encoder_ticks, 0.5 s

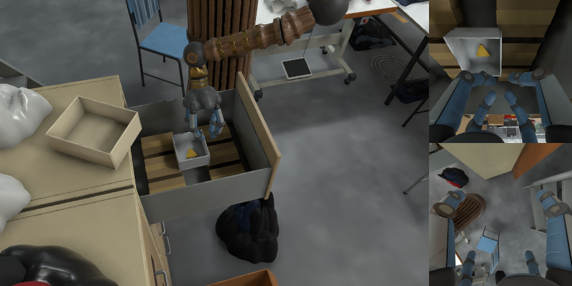R joints -32 116 71 111 63 98 -158, 536 -455 1662, 7 4 -100, -28 -96 -6, 195, tips 0 -110 179, 109 0 179, 0 109 179, -109 0 179. L joints 57 83 -119 116 45 -79 72, 641 359 1173, 31 32 -90, -95 5 -31, 44, tips 0 36 176, 27 0 174, 0 -27 174, -27 0 174. Torso joints 693. Camera 1273 740 2091, -53 -29 -80, -50 87 2
1683,3370,2860,3312,2770,3163,251,195,0,-110,179,109,0,179,0,109,179,-109,0,179,2697,2997,697,3368,2561,1154,2869,44,0,36,176,27,0,174,0,-27,174,-27,0,174,693

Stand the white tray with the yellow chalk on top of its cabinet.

1683,3370,2861,3312,2770,3163,251,195,0,-110,179,109,0,179,0,109,179,-109,0,179,2694,2980,686,3350,2544,1163,2869,58,0,39,179,39,0,178,0,-39,178,-39,0,178,693
